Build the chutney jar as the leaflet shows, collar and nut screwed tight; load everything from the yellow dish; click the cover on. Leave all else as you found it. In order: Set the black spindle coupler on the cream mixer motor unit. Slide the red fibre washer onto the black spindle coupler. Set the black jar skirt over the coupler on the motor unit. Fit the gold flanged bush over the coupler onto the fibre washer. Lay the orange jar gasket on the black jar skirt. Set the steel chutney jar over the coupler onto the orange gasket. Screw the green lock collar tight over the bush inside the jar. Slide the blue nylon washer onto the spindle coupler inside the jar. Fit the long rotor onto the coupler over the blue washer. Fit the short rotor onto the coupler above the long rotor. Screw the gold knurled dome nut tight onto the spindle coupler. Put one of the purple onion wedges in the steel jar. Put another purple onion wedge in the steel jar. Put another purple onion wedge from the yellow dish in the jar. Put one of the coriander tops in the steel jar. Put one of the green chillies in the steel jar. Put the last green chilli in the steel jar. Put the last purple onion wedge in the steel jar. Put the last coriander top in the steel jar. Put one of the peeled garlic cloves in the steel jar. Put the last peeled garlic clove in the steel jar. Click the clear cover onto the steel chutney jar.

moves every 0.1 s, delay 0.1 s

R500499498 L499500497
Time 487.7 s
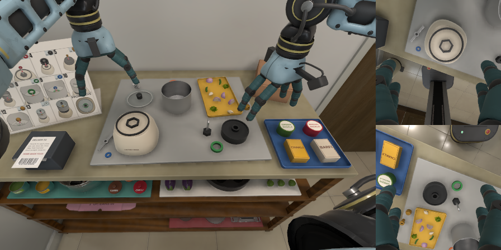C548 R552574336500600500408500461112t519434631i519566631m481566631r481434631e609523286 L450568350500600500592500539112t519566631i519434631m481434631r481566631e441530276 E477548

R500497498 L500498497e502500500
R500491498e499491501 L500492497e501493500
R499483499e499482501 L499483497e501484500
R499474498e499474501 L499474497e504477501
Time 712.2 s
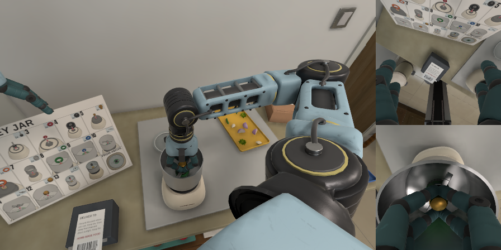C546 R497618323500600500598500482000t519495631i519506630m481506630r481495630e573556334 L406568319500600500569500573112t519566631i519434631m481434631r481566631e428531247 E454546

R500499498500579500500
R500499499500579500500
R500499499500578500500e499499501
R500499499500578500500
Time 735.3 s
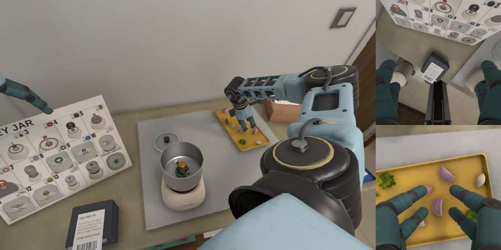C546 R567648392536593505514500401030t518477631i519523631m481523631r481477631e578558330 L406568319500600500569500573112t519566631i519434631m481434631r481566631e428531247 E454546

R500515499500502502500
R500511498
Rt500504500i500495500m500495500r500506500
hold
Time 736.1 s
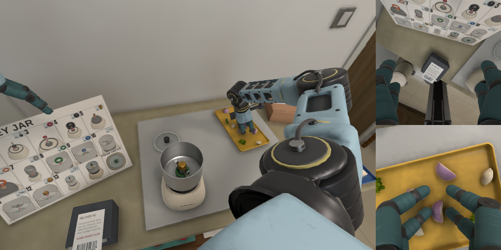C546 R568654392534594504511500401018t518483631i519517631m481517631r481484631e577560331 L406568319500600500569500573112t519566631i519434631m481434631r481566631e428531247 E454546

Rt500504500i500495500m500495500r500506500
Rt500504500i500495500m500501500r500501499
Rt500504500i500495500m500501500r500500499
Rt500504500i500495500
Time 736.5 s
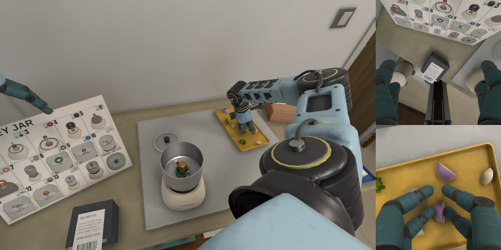C546 R568653392534594504511500401007t518488631i519511631m481515632r481486632e577560331 L406568319500600500569500573112t519566631i519434631m481434631r481566631e428531247 E454546

Rt500504501i500495500
Rt500504500i500495500
Rt500505500
Rt500502498i500496498m500495498r500504498
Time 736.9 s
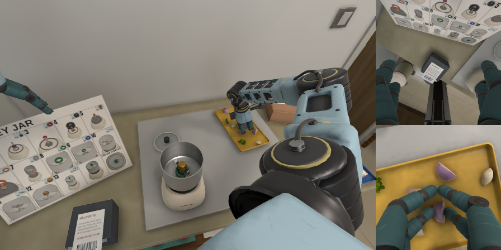C546 R568654392534594504511500401000t518492631i519506632m481516631r481486631e577560331 L406568319500600500569500573112t519566631i519434631m481434631r481566631e428531247 E454546

Rt500502498i500495497m500494498r500506498
R500496499
R500492499t500504499i500495498m500494499r500506499
R500487499m500494498
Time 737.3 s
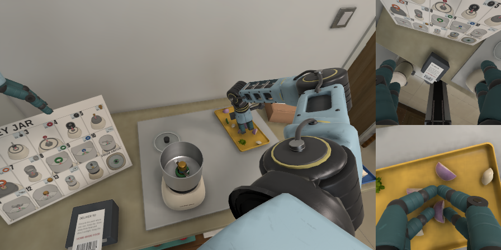C546 R568653392534594504511500401000t518492630i519505631m481514631r481487631e577560331 L406568319500600500569500573112t519566631i519434631m481434631r481566631e428531247 E454546

R500483498
R501479493t500503499m500494498
R502477488
R502479485
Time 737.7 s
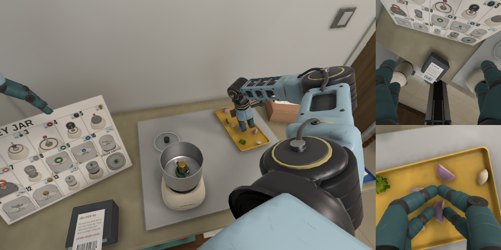C546 R568648391534594504511500401000t518493631i519505631m481514631r481487631e580557329 L406568319500600500569500573112t519566631i519434631m481434631r481566631e428531247 E454546

R502483484
R501488488
Rt500502499i500495498
hold
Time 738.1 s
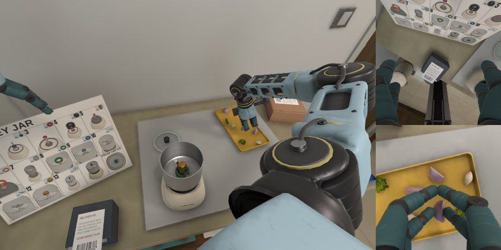C546 R568643387534594504511500401000t518493631i519505631m481514631r481487631e583554327 L406568319500600500569500573112t519566631i519434631m481434631r481566631e428531247 E454546

Ri500496498
hold
hold
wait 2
R496492494
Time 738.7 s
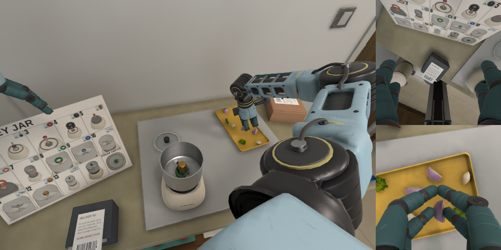C546 R568643387534594504511500401000t518493631i519505631m481514631r481487631e583554327 L406568319500600500569500573112t519566631i519434631m481434631r481566631e428531247 E454546

R490483489
R477473478500500501500
R464466466500500502500
R452460456500500503500
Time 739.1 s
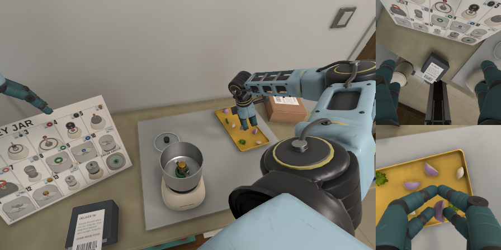C546 R562637382533594504511500401000t518493631i519505631m481514631r481487631e586551324 L406568319500600500569500573112t519566631i519434631m481434631r481566631e428531247 E454546

R445456449499500504500t500502499e510494491
R441454446499500504500
R440454445499500504500
R440454445499501504500
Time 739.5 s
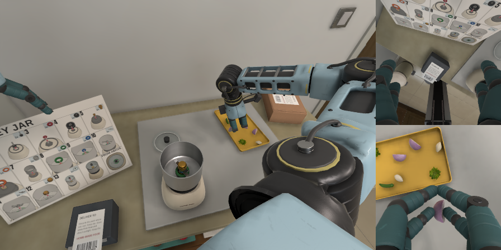C546 R545623367529596504512501401000t518492631i519505631m481514631r481487631e589549322 L406568319500600500569500572112t519566631i519434631m481434631r481566631e428531247 E454546

R440454444
R440453444498500503500
R440454443498500503500
R439457443498500504500t500502499
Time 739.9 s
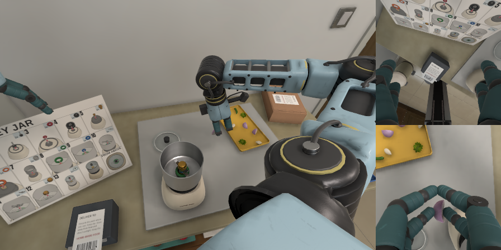C546 R526609350526596504511501401000t518492631i519505631m481514631r481487631e585550326 L406568319500600500569500573112t519566631i519434631m481434631r481566631e428531247 E454546

R438462442499500504500i500497498
R436478441499500504500e446512535
R437496441499500504500e439513533
R446516449498500503500
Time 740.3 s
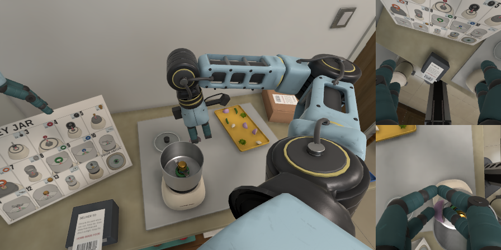C546 R506601332522597504511501401000t518492631i519506630m481514631r481487631e570554336 L406568319500600500569500573112t519566631i519434631m481434631r481566631e428531247 E454546

R458528459498500503500
R474531474
R487528485
R495519492
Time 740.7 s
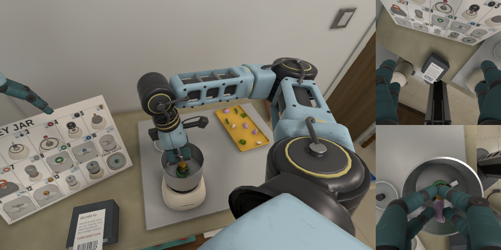C546 R496609323520598502511500401000t518493630i519506630m481514631r481487631e559559340 L406568319500600500569500573112t519566631i519434631m481434631r481566631e428531247 E454546

hold
hold
hold
hold
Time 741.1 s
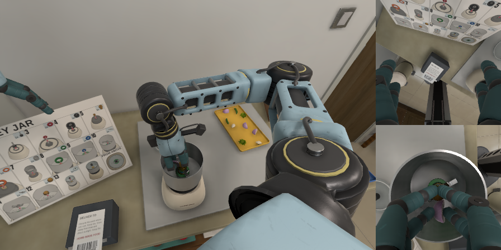C546 R496612322520598502511500401000t518493630i519506630m481514631r481487631e559560340 L406568319500600500569500573112t519566631i519434631m481434631r481566631e428531247 E454546

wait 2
Rt500501499
Rt500498500i500501500m500497499r500503499
Rt500492500i500509500m500502499r500498499
Rt500488501i500514501m500505500r500494500
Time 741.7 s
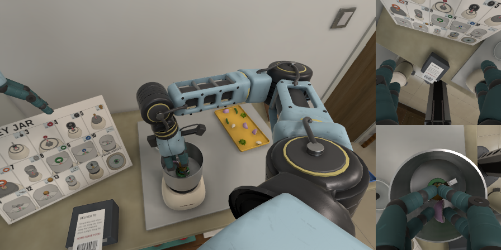C546 R496612322520598502511500401002t518490630i519508630m481515631r481486631e559560340 L406568319500600500569500573112t519566631i519434631m481434631r481566631e428531247 E454546

Rm500505500
hold
Rr500498500
hold
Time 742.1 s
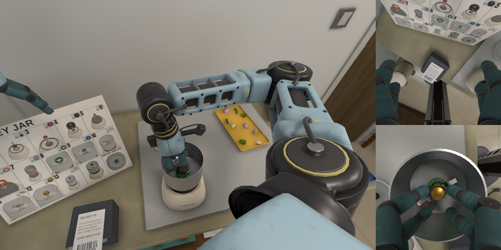C546 R496612322520598502511500401023t518480631i519519631m481519631r481481631e559560340 L406568319500600500569500573112t519566631i519434631m481434631r481566631e428531247 E454546

Rt500501500i500500499
hold
hold
hold
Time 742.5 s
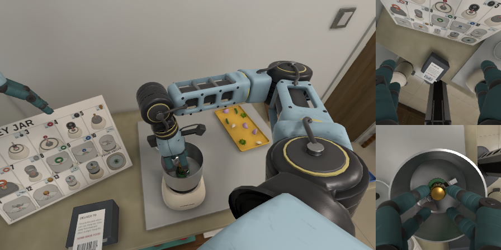C546 R496612322520598502511500401022t518481631i519519631m481519631r481481631e559560340 L406568319500600500569500573112t519566631i519434631m481434631r481566631e428531247 E454546

Ri500500501
R500497499t500496500i500504501m500504500r500496500
R502490501501499500500
R506481505501497500500i500503500m500503500
R515473516501491501500
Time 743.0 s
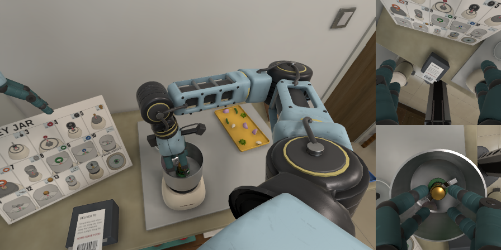C546 R496611322520598502512500401028t518478631i519522631m481522631r481478631e559559340 L406568319500600500569500573112t519566631i519434631m481434631r481566631e428531247 E454546

R525469528501485502500
R536475541501478502500
R544484549501473502500
R548499553502471501500
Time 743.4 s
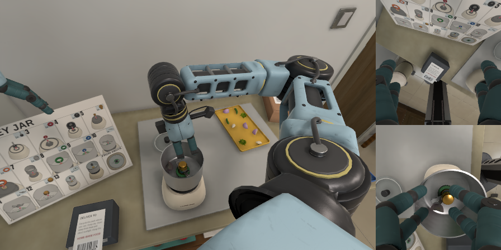C546 R503602332517598506528501404030t518477631i519523631m481523631r481477631e573554335 L406568319500600500569500573112t519566631i519434631m481434631r481566631e428531247 E454546

R549512555503470501500
R549522554503470500500
R550528553504470499500
R550530553504470499500
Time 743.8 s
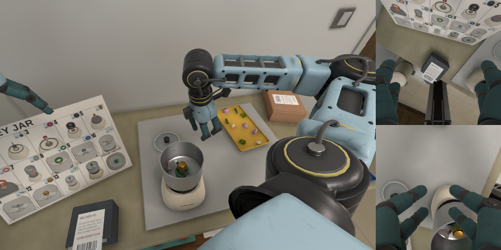C546 R518606349512599512557503418030t518477631i519523631m481523631r481477631e587549324 L406568319500600500569500573112t519566631i519434631m481434631r481566631e428531247 E454546

R551531552505470499500e524491473
R551532552505471499500
R552532551505471498500
R552532551506471497500
